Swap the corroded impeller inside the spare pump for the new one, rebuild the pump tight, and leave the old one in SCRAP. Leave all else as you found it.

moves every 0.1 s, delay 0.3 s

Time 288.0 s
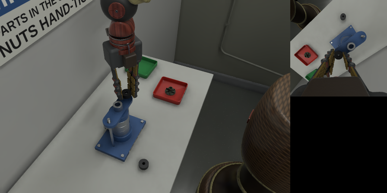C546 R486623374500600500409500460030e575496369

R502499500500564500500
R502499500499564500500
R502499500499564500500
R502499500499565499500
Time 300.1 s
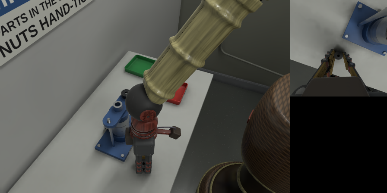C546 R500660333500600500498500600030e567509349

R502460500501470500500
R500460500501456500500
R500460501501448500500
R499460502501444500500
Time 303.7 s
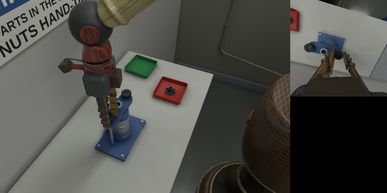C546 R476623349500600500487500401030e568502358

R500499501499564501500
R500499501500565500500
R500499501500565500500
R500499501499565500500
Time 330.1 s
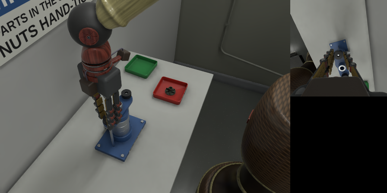C546 R475623349501600500420500561032e567502358

hold
hold
R501498501500511501500
R501498501500532500500
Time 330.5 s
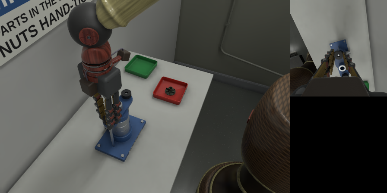C546 R475623349501600500420500561030e567502358

R501498501500549500500
R501498501500555500500
R501498501499556500500
R502499501499556500500
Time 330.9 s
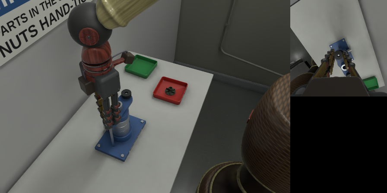C546 R475623349501600500433500574030e567502358

R502499501499557500500
R502499501499556500500
R502499501499550500500
R502498500499540500500
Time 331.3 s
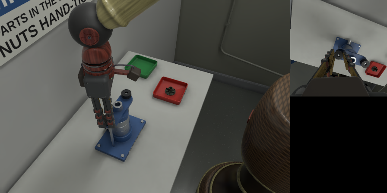C546 R475623349500600500514500599030e567502359

R502498500499533500500
R502498500499530500500
R502498500499529501500
R502498500499529501500
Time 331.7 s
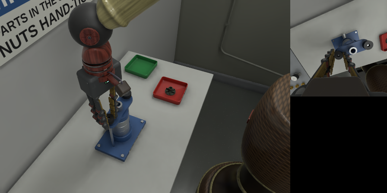C546 R475624349501600500571499570030e567502359

R502498500499529500500
R502498500499529500500
R502498500499530500500
R501498500500530500500
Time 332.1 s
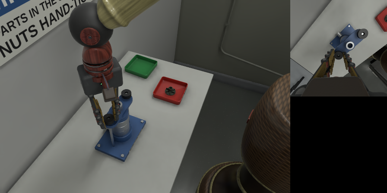C546 R475624349500600500593500536030e567502359

R501498500500530500500
R501498500500529500500
R501498500500524501500
hold
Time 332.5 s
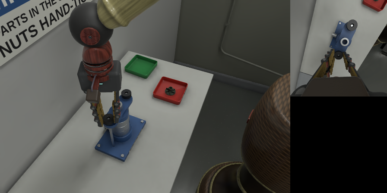C546 R475624349501600500600499497030e567502359

hold
hold
R502498501500502500515
R502498501500501500513
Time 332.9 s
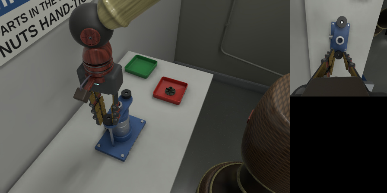C546 R475624349500600500596500472030e567502358

hold
hold
hold
hold
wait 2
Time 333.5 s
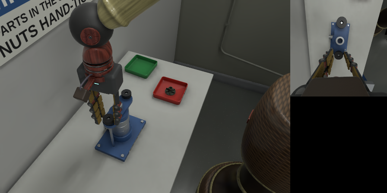C546 R475624349500600500596500471043e568502359

hold
R501492500
R502485501
R503475503500497501500
R506470508500490500500
R510473519500475500500
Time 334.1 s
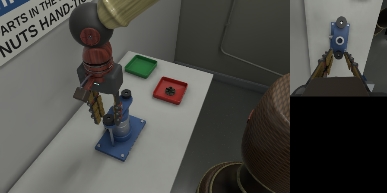C546 R475623349500600500596500471043e568502358

R514483530500461500500
R519494540500452500500
R520498543500448500500
R519504539501450500500
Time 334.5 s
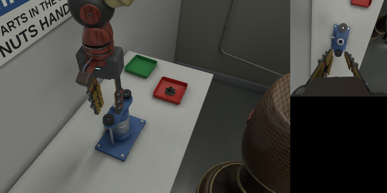C546 R476614351500600500598500480043e573497360

R515510531501458500500
R510520519501473500500
R505525509501487500500
R503523502501495500500
